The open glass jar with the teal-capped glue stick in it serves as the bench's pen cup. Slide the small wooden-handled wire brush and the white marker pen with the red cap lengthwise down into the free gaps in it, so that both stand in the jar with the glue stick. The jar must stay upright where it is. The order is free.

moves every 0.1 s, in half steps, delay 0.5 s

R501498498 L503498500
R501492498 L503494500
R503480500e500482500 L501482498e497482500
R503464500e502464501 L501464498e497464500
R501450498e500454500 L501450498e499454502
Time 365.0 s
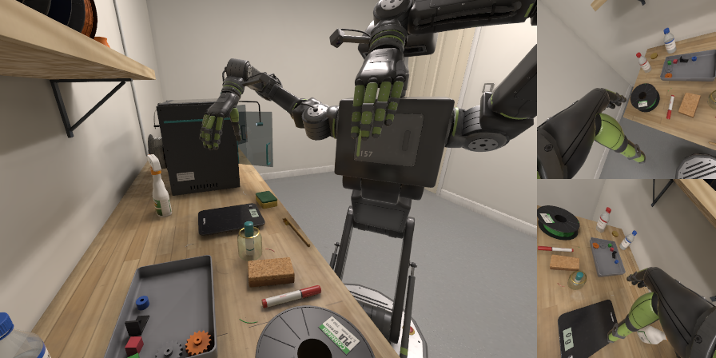C520 R467532424500600499452499412096t515488623i521606624m504606625r487607622l472604602e498496518 L545516365501600500548499588096t515512623i521394624m504394625r487393622l472396602e625469350

R501444498e498456499 L503446500e500454503
R501448498e498458499 L503448500e499456502
R503456500e500460500 L501456498e499458502
R503462500e500462500 L501462498e497460500
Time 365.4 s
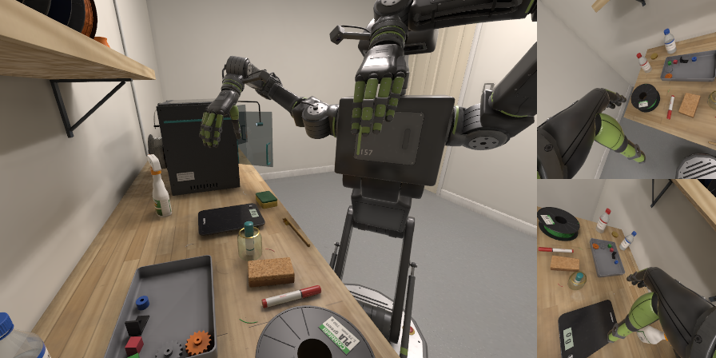C520 R467528424500600499452499412096t515488623i521606624m504606625r487607622l472604602e498492518 L545512365501600500548499588096t515512623i521394624m504394625r487393622l472396602e625465350

R503460500e500460500 L503462500e498460499
R503464500e502460501 L503466500e498460499
R503478500e502470501 L504480498e497470498
hold
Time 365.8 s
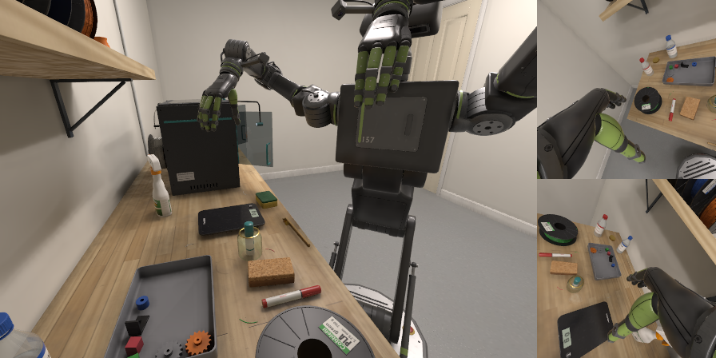C520 R467517424500600499452499412096t515488623i521606624m504606625r487607622l472604602e498483518 L545501365501600500548499588096t515512623i521394624m504394625r487393622l472396602e625455351

hold
hold
R503496500
hold
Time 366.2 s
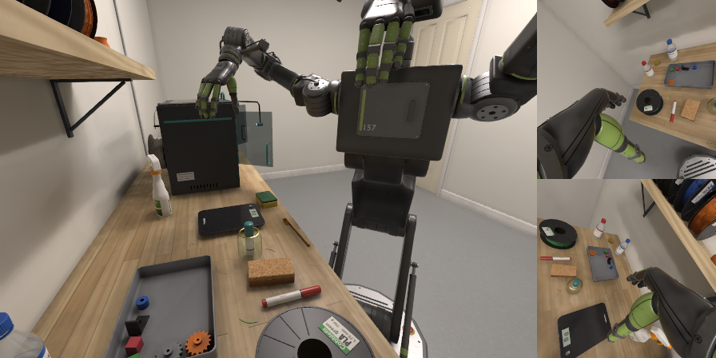C520 R467511424500600499452499412096t515488623i521606624m504606625r487607622l472604602e498475518 L545495365501600500548499588096t515512623i521394624m504394625r487393622l472396602e625447350

hold
R503498500i501500500r500489501l500498501
Ri502500500m501500500r500458494l502476507
Ri502500500m502500500r502437467l506446496
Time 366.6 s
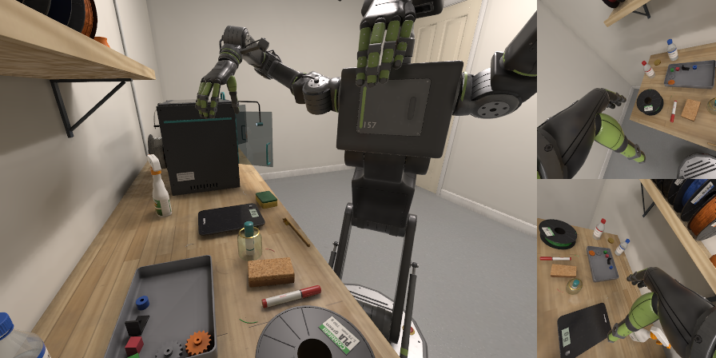C520 R467511424500600499452499412096t515488623i521606624m504606625r487607622l472604602e498475518 L545495365501600500548499588096t515512623i521394624m504394625r487393622l472396602e625447350

Rm502500500r503450448l507439468
Rl505462455
Rl501489465
Rl500500486
Rt500501500i500499500m500499500r500501495l500501494
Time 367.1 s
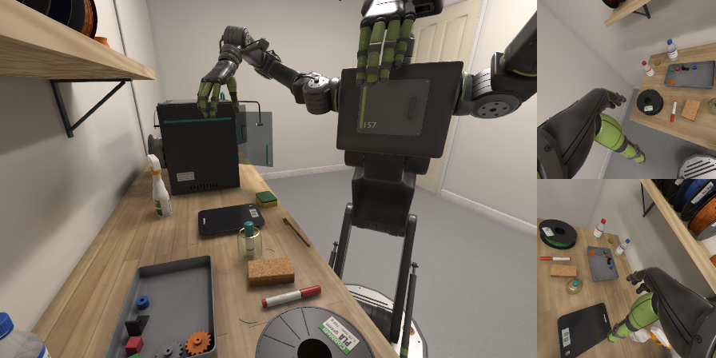C520 R467511424500600499452499412096t515488623i523605624m505606625r488562613l474576609e498475518 L545495365501600500548499588096t515512623i521394624m504394625r487393622l472396602e625447350

R500498487500496500500t500512501i500485501m500488500
R494502471500490500500
R495512444499478502500t500514501i501487500m500488500r500500499
R497524418498462503500t500512500i501489500m500488500
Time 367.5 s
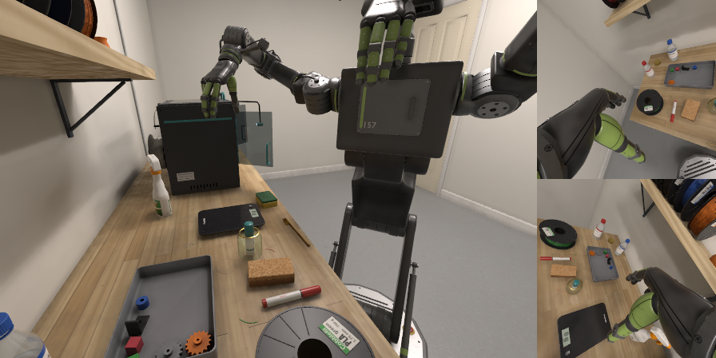C520 R467511424500600499452499412096t515488623i523606624m506606625r490540571l478538563e498475518 L545495365501600500548499588096t515512623i521394624m504394625r487393622l472396602e625447350

R509532412498452503500t500513500i500488500m500488500
R525540424498448503500t500513500i500488500m500488500
R539544445496446505500t500512500i500488500m500488500
R549544459496444505500t500510500i500488500m500488500
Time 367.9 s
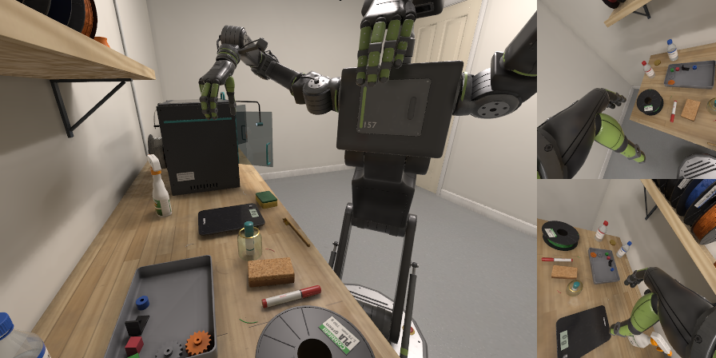C520 R466512418499600499459499409077t515500624i523590625m506594625r490541566l478539560e491476513 L545495365501600500548499588096t515512623i521394624m504394625r487393622l472396602e625447350

R555546474495444504500t500509500i500495500m500488500
R559550485496444502500t500508500i500495500m500495500
R560552493498446503500t500503500m500495500
R562554501498446503500t500499500i500499500m500499500
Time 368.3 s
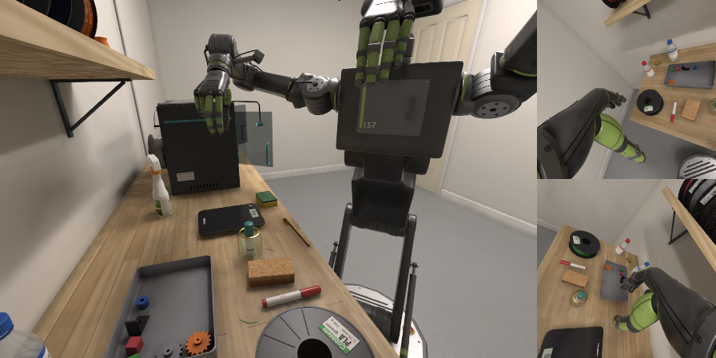C520 R471523400497600497501497400042t515518624i524573625m506577625r490540566l478539560e475489500 L544495365501600500548499588096t515512623i521394624m504394625r487393622l472396602e625447350

R561556509496444502500t500506498i499496499m500494498r500500499l500500499
R561558516496444502500t500501500i500499500m500499500r500499500
R559560525498444503500t500507499i500496499m500497499r500500499 L503498502
R557562531498444503500t501511498i500495499m500496499r500500497l501500497
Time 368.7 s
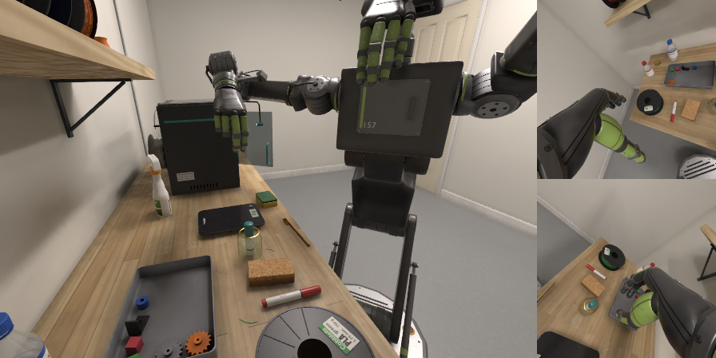C520 R481533397497600494537496407027t515526625i524567626m506568626r490540566l478539560e471497495 L545495365501600500548499588096t515512623i521394624m504394625r487393622l472396602e625447350

R555562534498446503500t500499500i500502500m500501500r500501500l501500500
R552564537498446503500r500500501
R549568542498444503500i500504501
R546570545498444503500t500497501
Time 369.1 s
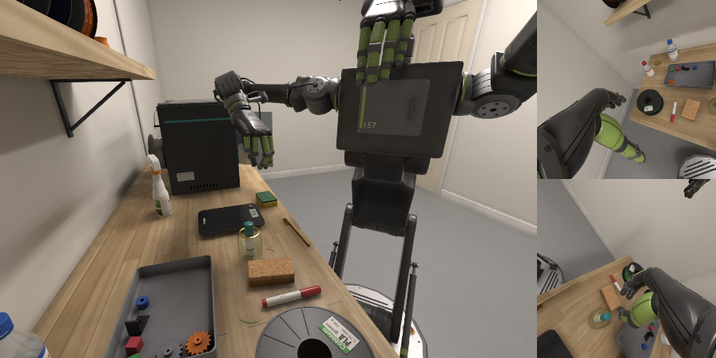C520 R494546400498600491572495430022t515528624i524565625m506565625r490540566l478539559e470500493 L545495365501600500548499588096t515512623i521394624m504394625r487393622l472396602e625447350

R542572547498444503500
R537574548498444503500
R531580548498444503500
R527586548498446503500
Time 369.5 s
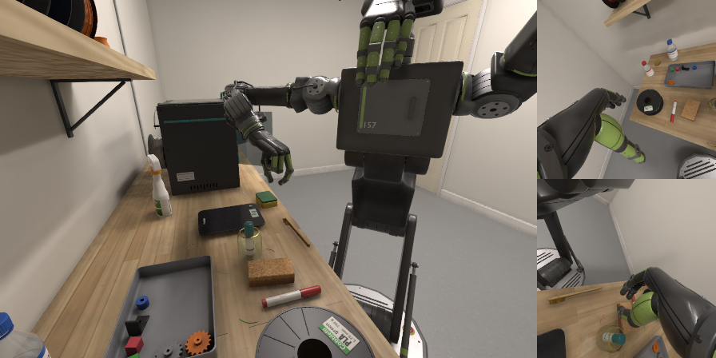C520 R506563409500599488595496470023t515528624i524566625m506566625r490540566l479539559e469504491 L545495365501600500548499588096t515512623i521394624m504394625r487393622l472396602e625447350

R521586538498452503500
R514580528498462503500
R508562516499476502500
R506540505
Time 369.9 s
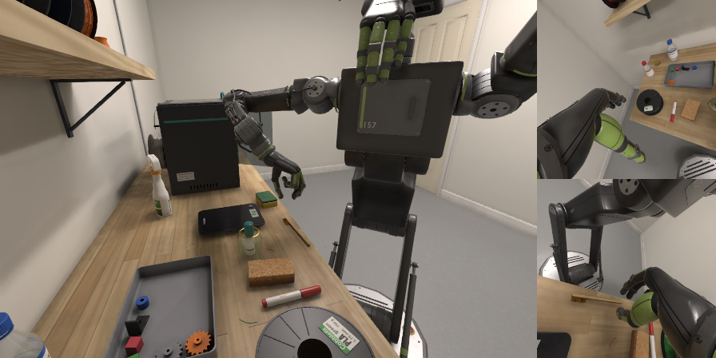C520 R512578418502599487600498506024t515527624i524566625m506566625r490540566l479539559e468513488 L545495365501600500548499588096t515512623i521394624m504394625r487393622l472396602e625447350

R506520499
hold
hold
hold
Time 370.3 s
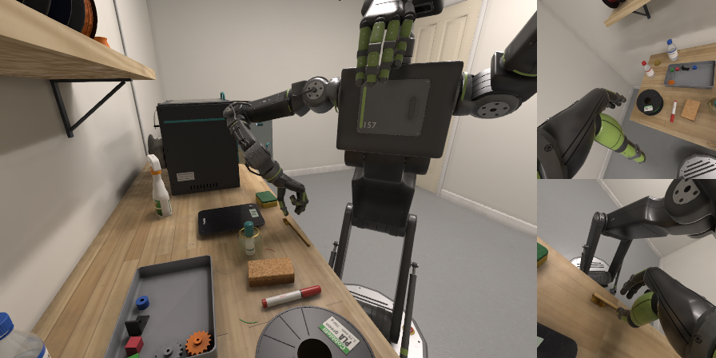C520 R515596424505599487594500535024t515527624i524566625m506566625r490540566l479539559e469524485 L544495365501600500548499588096t515512623i521394624m504394625r487393622l472396602e625447350

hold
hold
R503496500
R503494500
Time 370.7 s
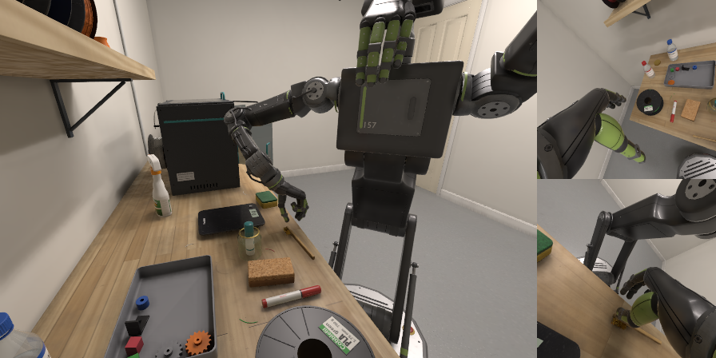C520 R516598424505599487594500535024t515527624i524566625m506566625r490540566l479539559e469526484 L545495365501600500548499588096t515512623i521394624m504394625r487393622l472396602e625447350

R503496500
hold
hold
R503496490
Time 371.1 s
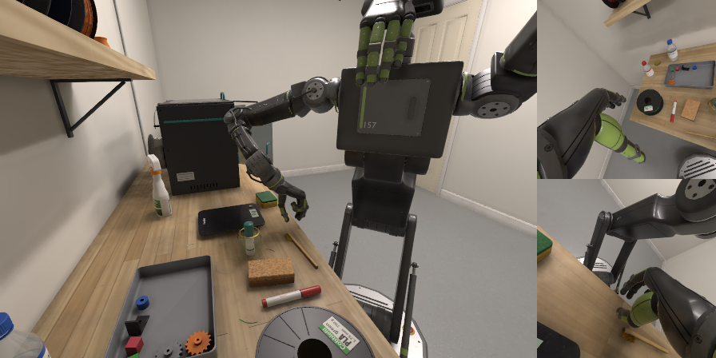C520 R516598424505599487594500535024t515527624i524566625m506566625r490540566l479539559e469526484 L544495365501600500548499588096t515512623i521394624m504394625r487393622l472396602e625447350

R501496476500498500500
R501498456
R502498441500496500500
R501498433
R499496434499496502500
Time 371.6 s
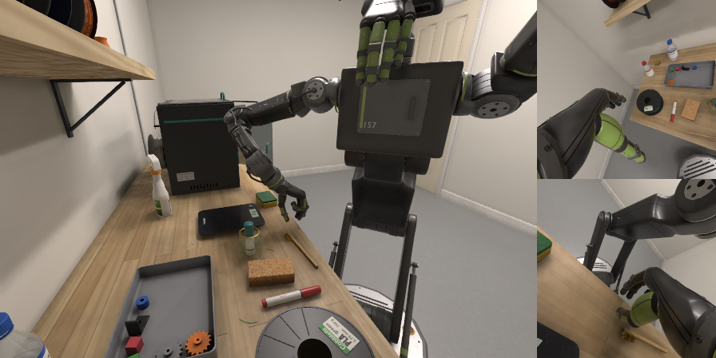C520 R516597423505599487594500535024t515527624i524566625m506566625r490540566l479539559e469526484 L545495365501600500548499588096t515512623i521394624m504394625r487393622l472396602e625447350

R501496443
R502496451
R501498466500498500500
R503500480
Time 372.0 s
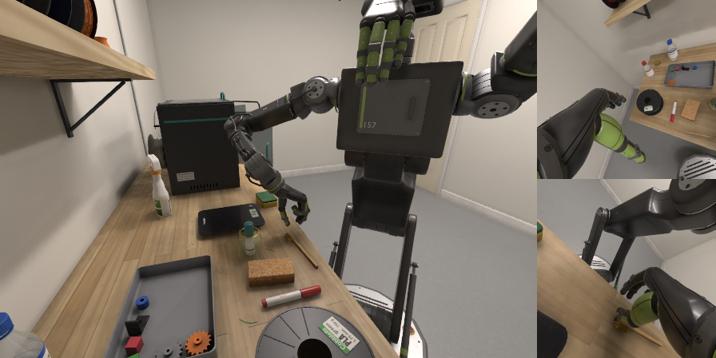C520 R515597412506599487593500537024t515527624i524566625m506566625r490540566l479539559e470536474 L544495365501600500548499588096t515512623i521394624m504394625r487393622l472396602e625447350

R503500492
hold
hold
hold
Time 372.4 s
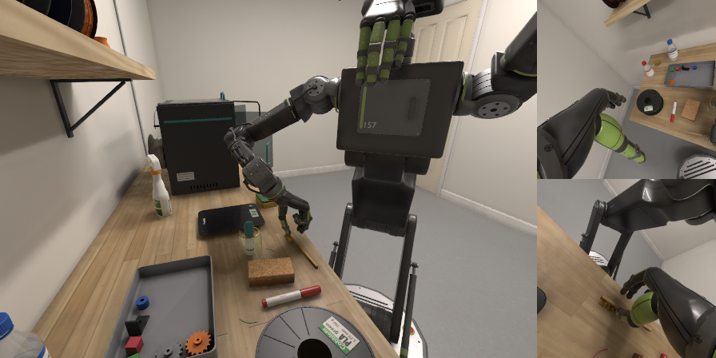C520 R515597401505599487592500538024t515527624i524566625m506566625r490540566l479539559e472542465 L545495365501600500548499588096t515512623i521394624m504394625r487393622l472396602e625447350

R503502500
R504506498
R504508498
R503508500
R503508500
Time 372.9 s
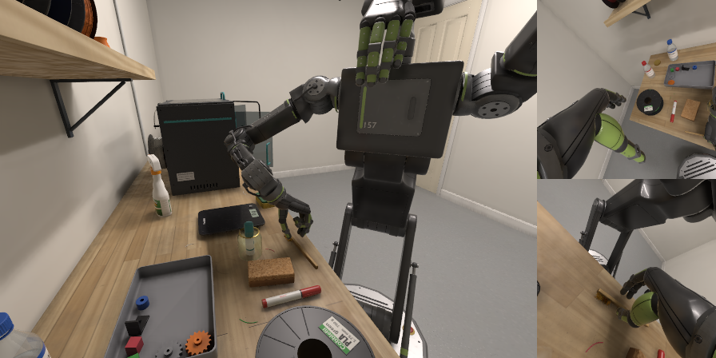C520 R515597400506599487592500539024t515527624i524566625m506566625r490540566l479539559e472543463 L545495365501600500548499588096t515512623i521394624m504394625r487393622l472396602e625447350

R503508500
R502508501
R503508502
R503508502
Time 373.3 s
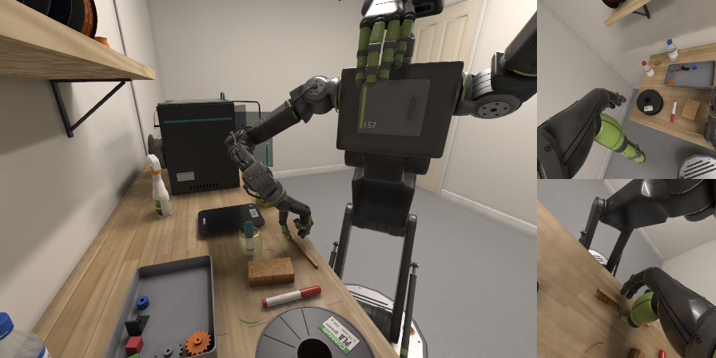C520 R515599399506599487592500539024t515527624i524566625m506566625r490540566l479539559e472544463 L544495365501600500548499588096t515512623i521394624m504394625r487393622l472396602e625447350

R503508500
R503508500
R503508500
R502508501
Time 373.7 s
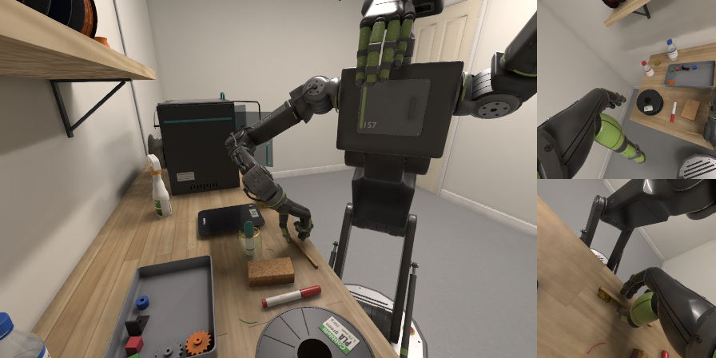C520 R515601399506599487592500539024t515527624i524566625m506566625r490540566l479539559e473545463 L545495365501600500548499588096t515512623i521394624m504394625r487393622l472396602e625447350

R502498501
hold
hold
hold
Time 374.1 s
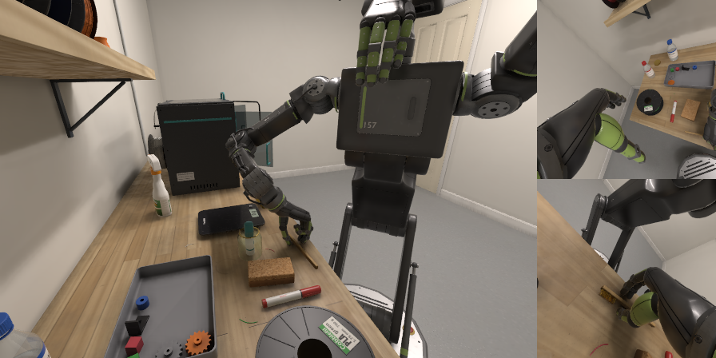C520 R516603399506599487592500539024t515527624i524566625m506566625r490540566l479539559e473545463 L545495365501600500548499588096t515512623i521394624m504394625r487393622l472396602e625447350

hold
hold
Rt500506500i500495500m500496501
hold
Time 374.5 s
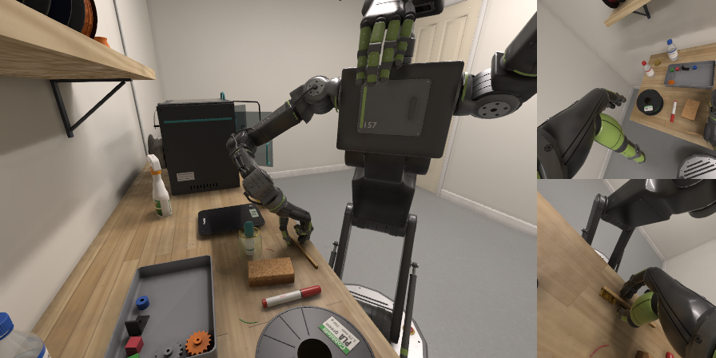C520 R516603399506599487592500539024t515527624i523566625m506566625r490540566l479539559e473545463 L544495365501600500548499588096t515512623i521394624m504394625r487393622l472396602e625447350

Rt500506500i500495500m500495500
Rt500505500i500494500m500494500
Rt500504500i500494500m500494500
Rt500505500i500494500m500495500
Rt500505500i500493500m500494500
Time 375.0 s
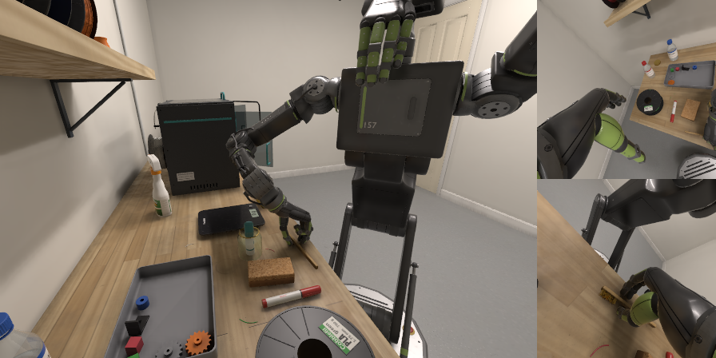C520 R516603399506599487592500539017t515531625i524563626m506563626r490540566l479539559e473545463 L545495365501600500548499588096t515512623i521394624m504394625r487393622l472396602e625447350

Rt500500499i500493499m500499499
Rt500506498i499496498m500496498
Rt501516494i498494497m500494496r500500498l500501498
Rt502524491i498492496m499491496r500500497l500500497
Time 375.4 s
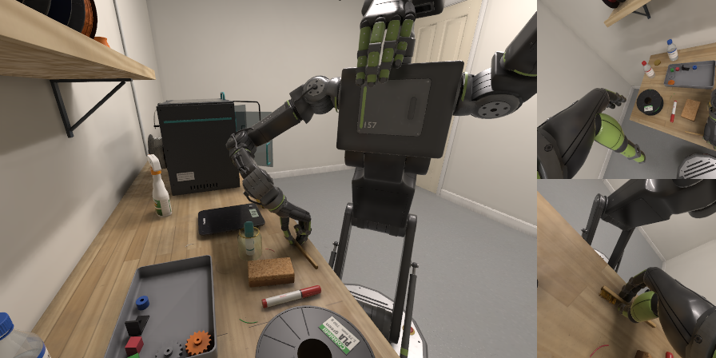C520 R516603399506599487592500539006t515536625i524557626m506557626r490540566l479539559e473545463 L545495365501600500548499588096t515512623i521394624m504394625r487393622l472396602e625447350

Rt503523491i498491496m499490495
R503498500i498490496r500500497l501500498
Rr500500497l501501498
Rl501501498
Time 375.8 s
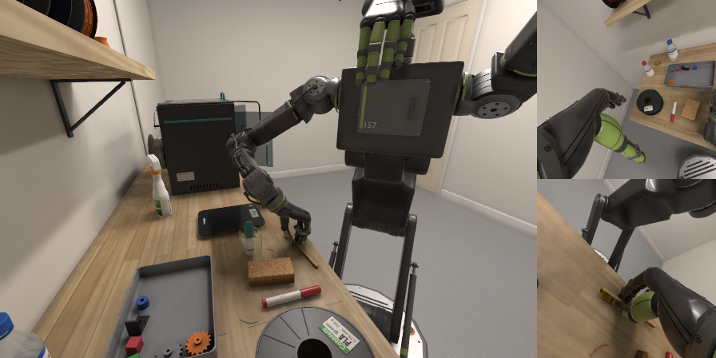C520 R516603399506599487592500539004t515536625i524555626m506555625r490540565l479539559e473545463 L544495365501600500548499588096t515512623i521394624m504394625r487393622l472396602e625447350

Rr500500497l500500498
hold
Rr500501497l500500498
hold
hold
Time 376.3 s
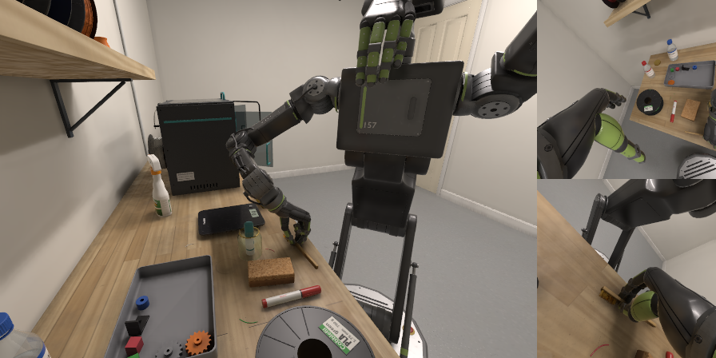C520 R516603399506599487592500539003t515538624i524555625m506555625r491540561l479540554e473545463 L544495365501600500548499588096t515512623i521394624m504394625r487393622l472396602e625447350

R502496501r499501499l500501499
R500490500
R496476499503504500500
R487454500513512492500r500501499l500501499
R477434500524520488500
R473426500533528483500
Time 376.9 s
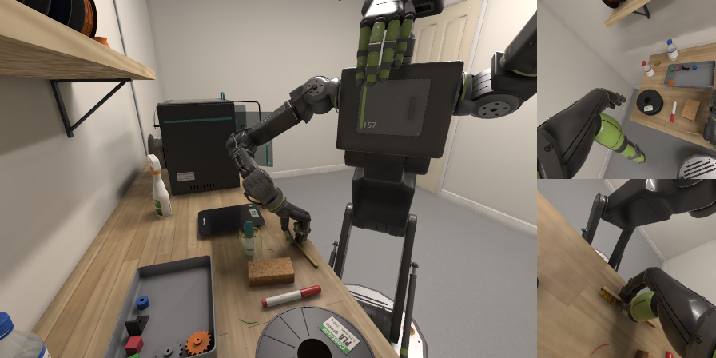C520 R516603399506599487592500539003t515538624i524555625m506555625r490541557l479540552e473545463 L544495365501600500548499588096t515512623i521394624m504394625r487393622l472396602e625447350

R474426501537534481500
R476428502538536479500
R477430500538534479500
R477434500538534479500
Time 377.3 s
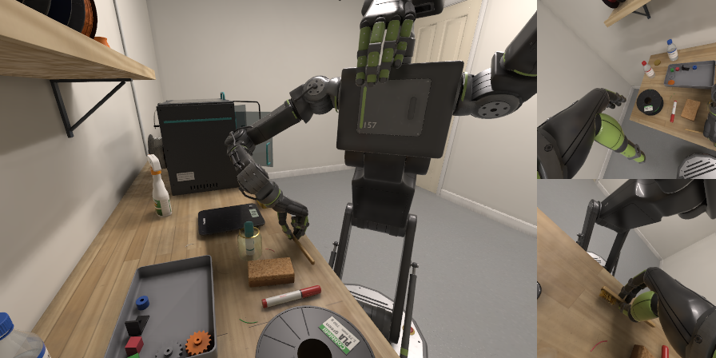C520 R513594399510599495595492531003t515538624i524555625m506555625r490542556l478541551e471542462 L545495365501600500548499588096t515512623i521394624m504394625r487393622l472396602e625447350

R476436502538534479500
R476440502538534479500
R476442502538534479500
R474446501538534479500
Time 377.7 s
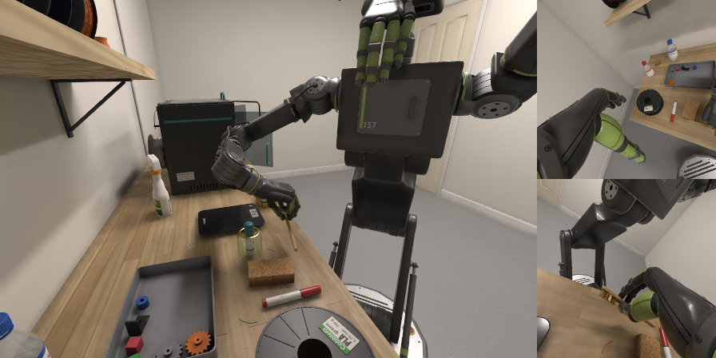C520 R507579400527595518596472501003t515538624i524555625m506555625r490542556l478542551e469538461 L544495365501600500548499588096t515512623i521394624m504394625r487393622l472396602e625447350

R473450500538534479500
R473454500538534479500
R470460500537534481500
R467466500537534481500e495478524
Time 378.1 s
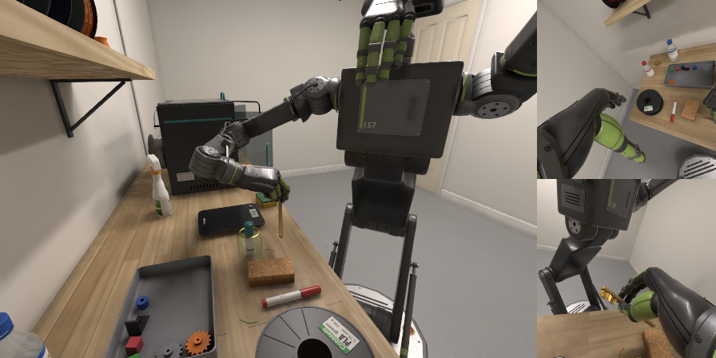C520 R503565401548581534587462467003t515538624i524555625m506555625r490542556l478542551e468535462 L544495365501600500548499588096t515512623i521394624m504394625r487393622l472396602e625447350

R467470500538534479500
R466478499538536479500
R463486499538536479500
R460492497538534479500
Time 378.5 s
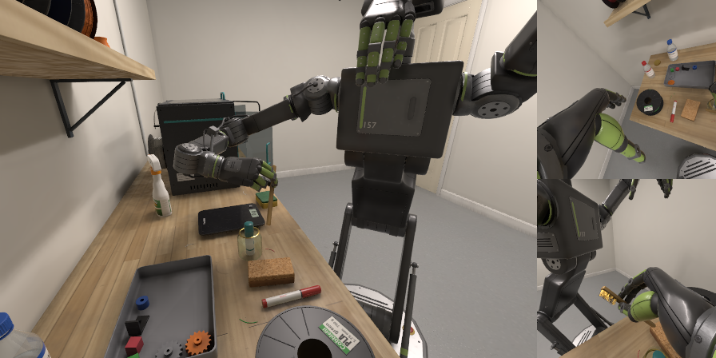C520 R496554401572558539565464433003t515538624i524555625m506555625r490542556l478542551e467532466 L544495365501600500548499588096t515512623i521394624m504394625r487393622l472396602e625447350

R462500494537532481500
R468510489533530483500
R474514488526524485500e506512505
R485514486517516490500e507520498
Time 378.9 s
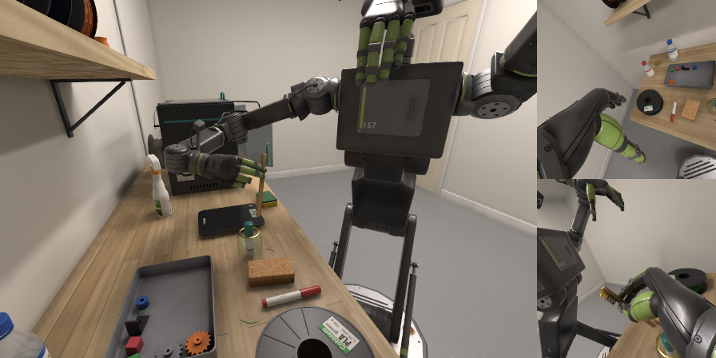C520 R489549400587537532543477413003t515538624i524555625m506555625r490542556l478542551e466528472 L544495365501600500548499588096t515512623i521394624m504394625r487393622l472396602e625447350

R496510489509508494500e505518494
R502506494
Rt504522491i497489495r500501500
hold
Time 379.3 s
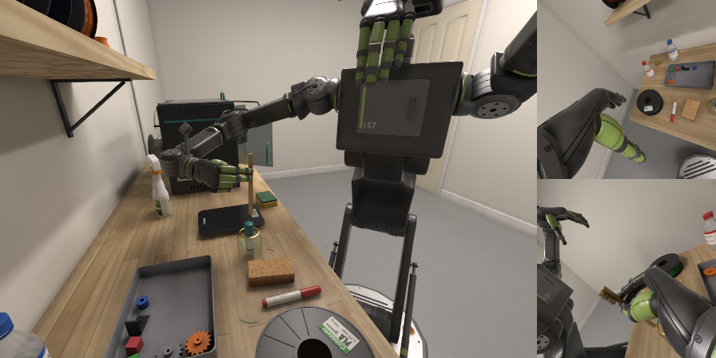C520 R481551397597517518519497402003t515538624i524555625m506555625r490542556l478542551e467528474 L544495365501600500548499588096t515512623i521394624m504394625r487393622l472396602e625447350

hold
hold
hold
R501500498
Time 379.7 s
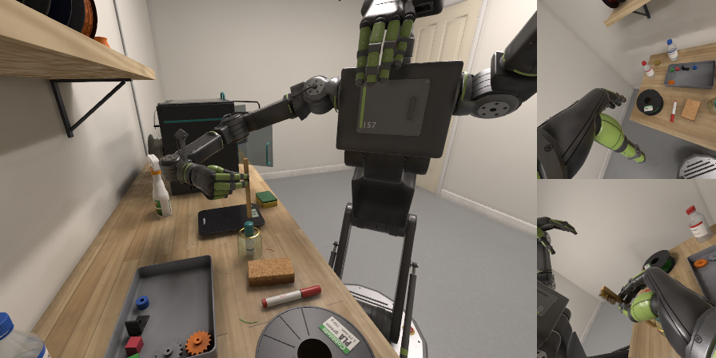C520 R480552396598515516517499401003t515538624i524555625m506555625r490543556l478542551e468530473 L545495365501600500548499588096t515512623i521394624m504394625r487393622l472396602e625447350

R501502496499500502500
R502504494e505514494
R502504494498500503500e506520492
R502506494e504516491
R502504491e504514488
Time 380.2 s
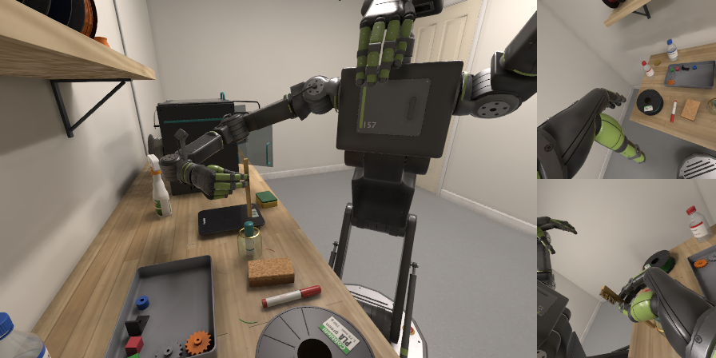C520 R480552396598515516517499401003t515538624i523555625m506555625r490543556l478542551e468531473 L544495365501600500548499588096t515512623i521394624m504394625r487393622l472396602e625447350

R503502490e506514489
R504502491e506516489
R504504495e506514492
R503506500
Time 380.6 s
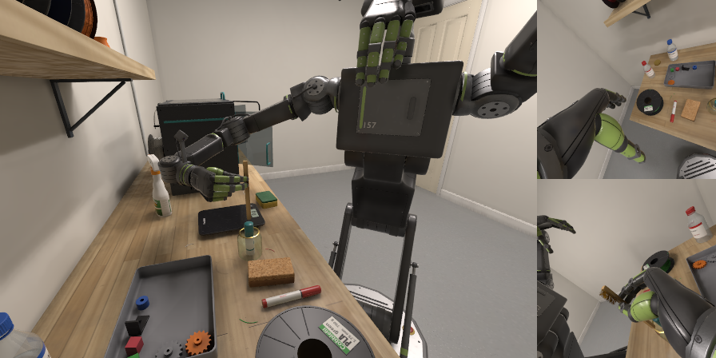C520 R480554394597517516517498401003t515538624i523555625m506555625r490543556l478542551e468534471 L544495365501600500548499588096t515512623i521394624m504394625r487393622l472396602e625447350

R504506501
R504508501
R502508501
R502508501
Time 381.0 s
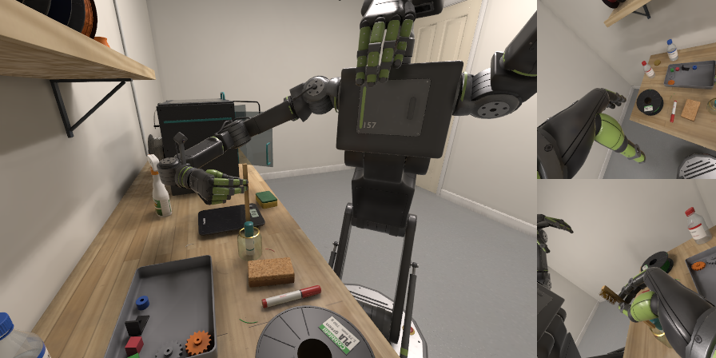C520 R480555392597516516517498401003t515538624i524555625m506555625r490543556l478542551e469537469 L544495365501600500548499588096t515512623i521394624m504394625r487393622l472396602e625447350

R503506502
hold
hold
Rt502521492i498489496
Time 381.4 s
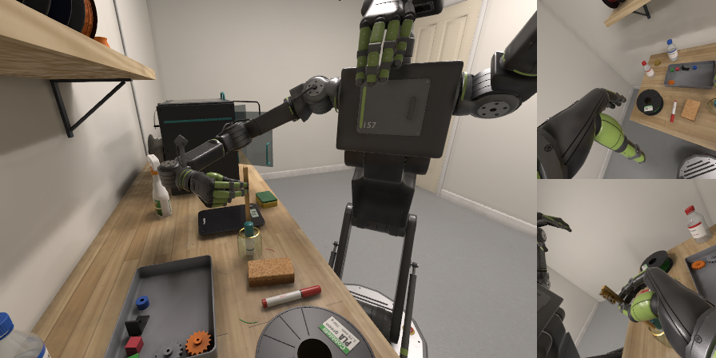C520 R480557392597516516517498401003t515538624i524555625m506555625r490543556l478542551e470538469 L544495365501600500548499588096t515512623i521394624m504394625r487393622l472396602e625447350

hold
hold
hold
hold
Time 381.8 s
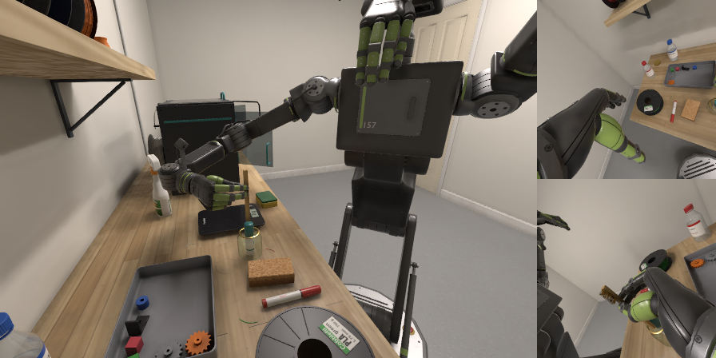C520 R480558393597516516517498401003t515538624i524555625m506555625r490543556l478542551e470538469 L544495365501600500548499588096t515512623i521394624m504394625r487393622l472396602e625447350

R503506502
R503514502499500502500
R503526502
R503536502
R504540501
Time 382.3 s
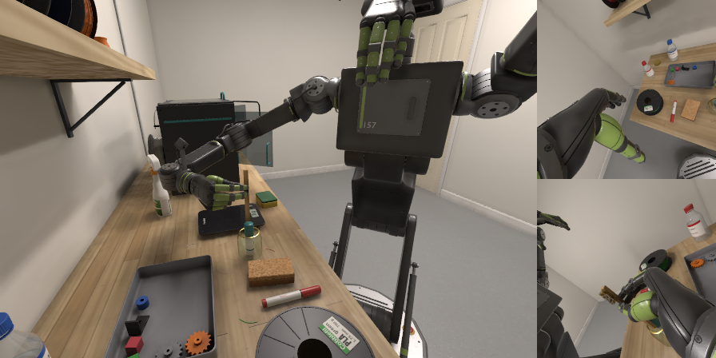C520 R480558393597516516517498401003t515538624i524555626m506555625r490543556l478542551e470538469 L544495365501600500548499588096t515512623i521394624m504394625r487393622l472396602e625447350

R503540500
R503538500
R502532501
R503526502
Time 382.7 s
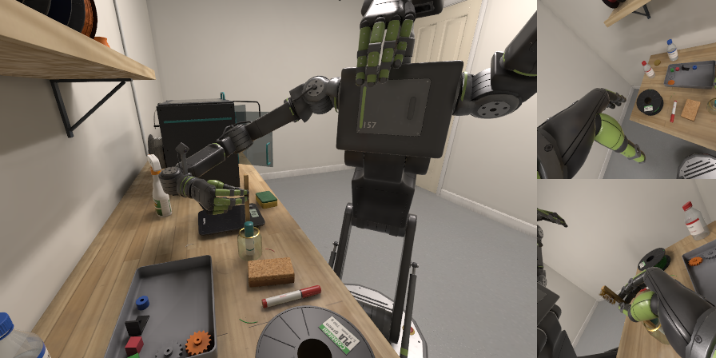C520 R480565393597517516517498401003t515538624i524555626m506555625r490543556l478542551e471541467 L544495365501600500548499588096t515512623i521394624m504394625r487393622l472396602e625447350

R504520501
R504514501
R502508501
hold
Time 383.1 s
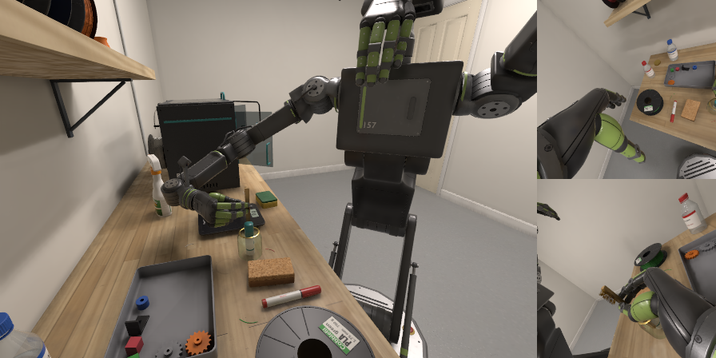C520 R480573393597517516517498401003t515538624i524555626m506555625r490543556l478542551e473545464 L544495365501600500548499588096t515512623i521394624m504394625r487393622l472396602e625447350

hold
R503498500
hold
hold
